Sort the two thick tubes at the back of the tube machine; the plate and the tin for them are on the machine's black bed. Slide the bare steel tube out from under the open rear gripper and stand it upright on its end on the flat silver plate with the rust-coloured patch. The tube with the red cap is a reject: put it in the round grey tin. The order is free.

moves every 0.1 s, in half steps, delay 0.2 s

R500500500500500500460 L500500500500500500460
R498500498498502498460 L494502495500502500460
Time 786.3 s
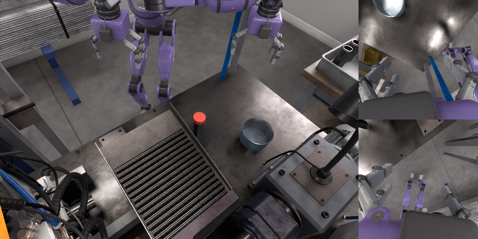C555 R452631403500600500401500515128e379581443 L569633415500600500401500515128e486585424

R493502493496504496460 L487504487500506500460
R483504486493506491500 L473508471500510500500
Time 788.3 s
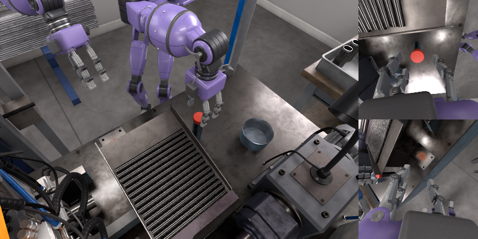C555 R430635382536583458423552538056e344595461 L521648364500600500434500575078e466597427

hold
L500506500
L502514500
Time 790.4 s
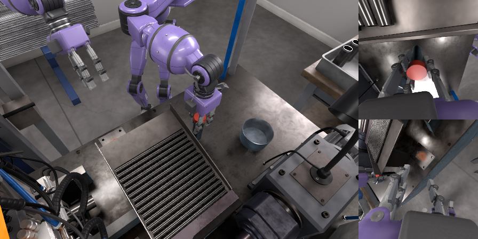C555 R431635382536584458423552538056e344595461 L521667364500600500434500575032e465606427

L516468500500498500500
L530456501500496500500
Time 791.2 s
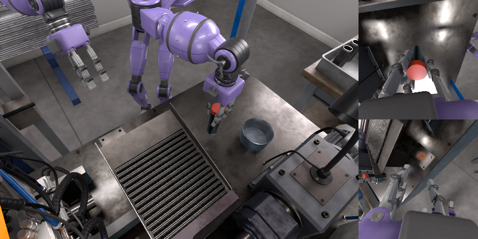C555 R431635382536584458423552538056e344595461 L535653364500600501429500571032e478599423

L605484499500480500500
L603494499498478500500
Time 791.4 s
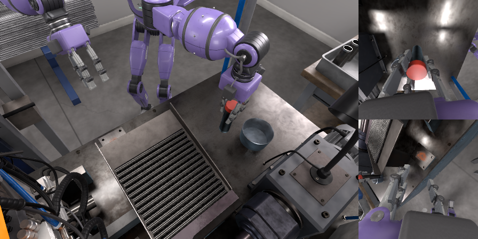C555 R431635382536584458423552538056e344595461 L548648364500600500425500566032e488596421

L593502498498480500500
L577504498498482498500
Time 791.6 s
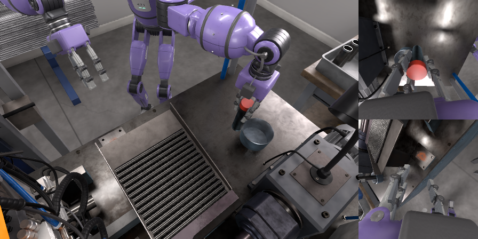C555 R431635382536583458423552538056e344595461 L560646364499600501420499560032e499595420

L554504500498488498500
L532500500498492500500
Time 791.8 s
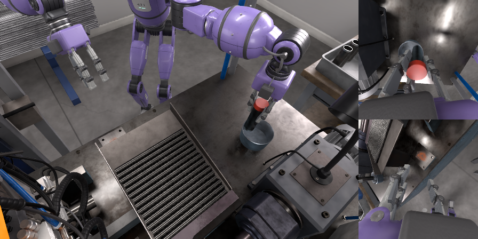C555 R431635382536584458423552538056e344595461 L568646364499600501417499555032e510596420

hold
L502500500
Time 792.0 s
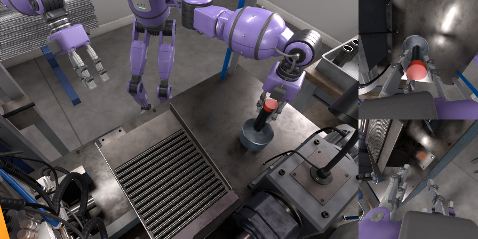C555 R431635382536584458423552538056e344595461 L577647364500600500413500549032e517596421

hold
hold
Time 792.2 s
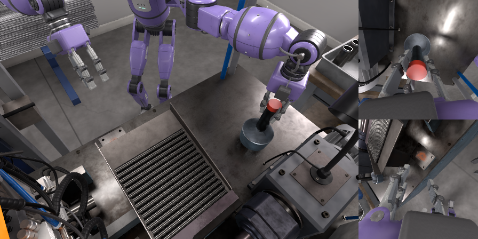C555 R431635382536584458423552538056e344595461 L579646364499600500412500548032e519596422

L500508500
L500520500
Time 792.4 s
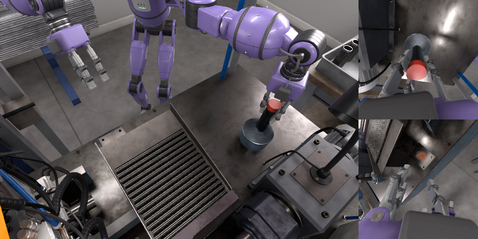C555 R431635382536584458423552538056e344595461 L579647364500600500412500548032e519596422

L500538500
L498554500
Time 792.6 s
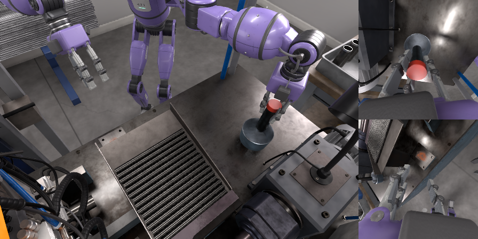C555 R431635382536584458423552538056e344595461 L579647364500600500412500548032e519597421

L498558498
L500554500
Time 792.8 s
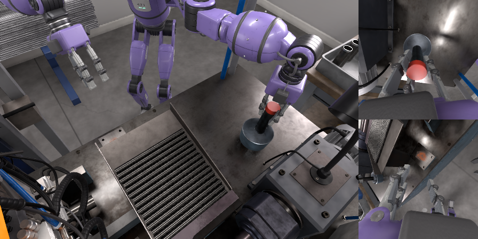C555 R431635382536584458423552538056e344595461 L579650364500600500412500548032e518599421

L500540500
L500526500
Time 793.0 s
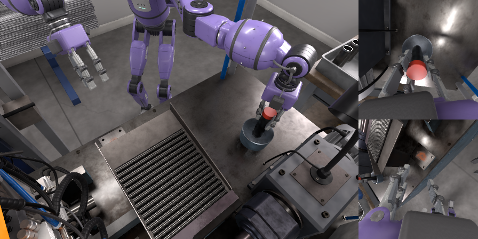C555 R431635382536584458423552538056e344595461 L579658364500600500412500548032e517603420

L500514502
L500508502
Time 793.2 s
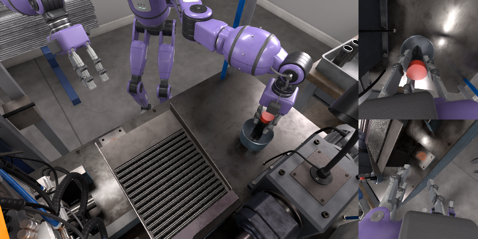C555 R431635382536584458423552538056e344595461 L579663364500600500412500548032e517606420

hold
hold
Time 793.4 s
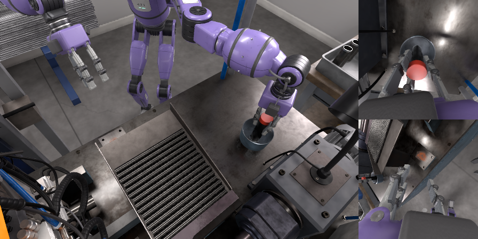C555 R431635382536584458423552538056e344595461 L579665364500600500412500548032e516607420

hold
L500502500500500500537
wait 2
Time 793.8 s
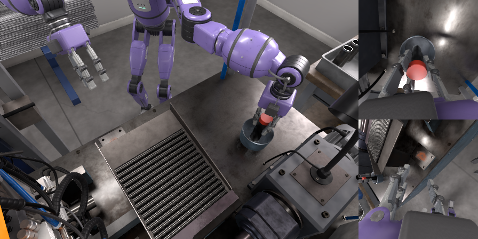C555 R431635382536584458423552538056e344595461 L579666364500600500412500548032e516607420

hold
hold
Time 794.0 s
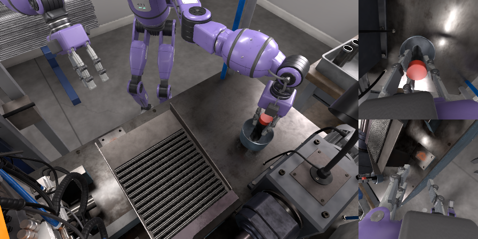C555 R431635382536584458423552538056e344595461 L579666364500600500412500548036e516607420

L500498500
L500490500
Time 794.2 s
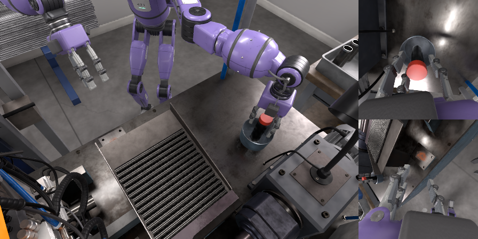C555 R431635382536584458423552538056e344595461 L579666364500600500412500548060e516607420

L500478500
L500456500
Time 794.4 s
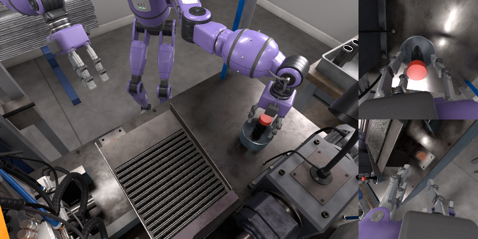C555 R431635382536584458423552538056e344595461 L579666364500600500412500548071e516607420

L502430500
L500414500
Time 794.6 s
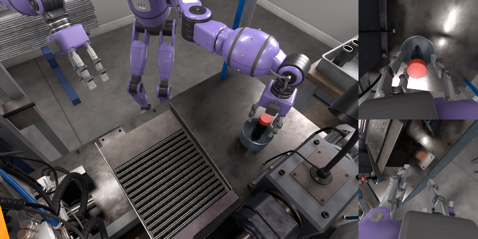C555 R431635382536584458423552538056e344595461 L579663364500600500412500548071e516606420

L500410500
L500424500
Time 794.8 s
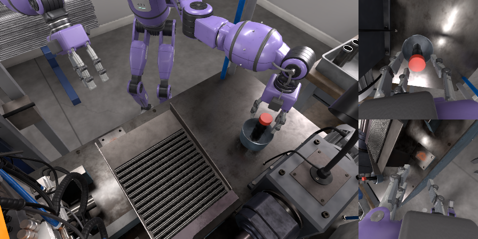C555 R431635382536584458423552538056e344595461 L579658364500600500412500548071e517602421

L500448500
L500474500
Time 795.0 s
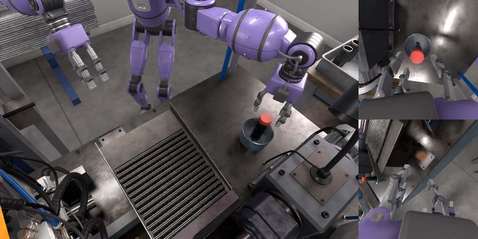C555 R431635382536584458423552538056e344595461 L579648364500600500412500548071e519596422

L500492500
L500498500
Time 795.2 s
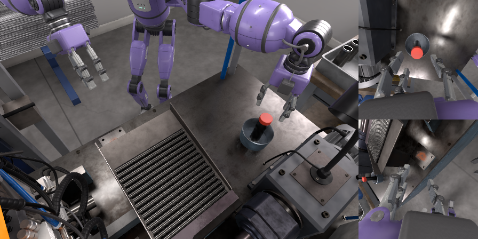C555 R431635382536584458423552538056e344595461 L579639364500600500412500548071e521593423

hold
hold
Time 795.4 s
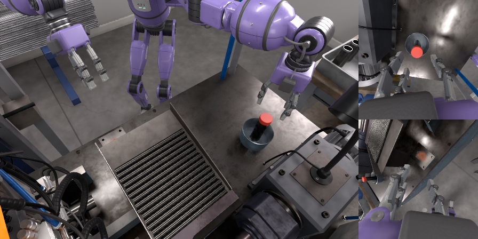C555 R431635382536584458423552538056e344595461 L579638364500600500412500548071e521592423

R500502500
R500508498e498520496 L500498500e504496500
R500518498e499542492 Le504500500
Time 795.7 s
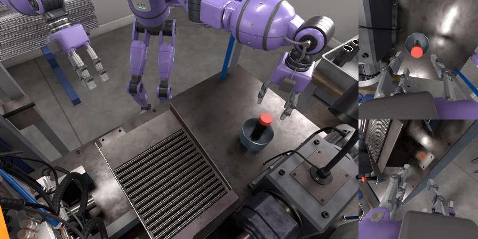C555 R431635382536584458423552538056e344595461 L579638364500600500412500548071e521592423

R500524500e499552490 Le504510498
R500526500e499556490 Le504512498
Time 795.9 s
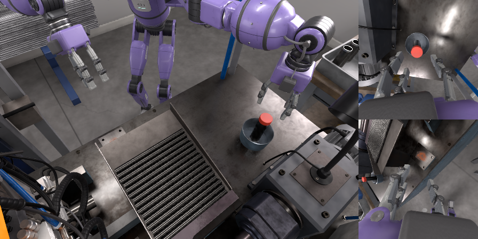C555 R431635382536584458423552538056e344597461 L579638364500600500412500548071e521592423

R500532500e499560490 L500498500e506512501
R500536500e499560490 Le508514501
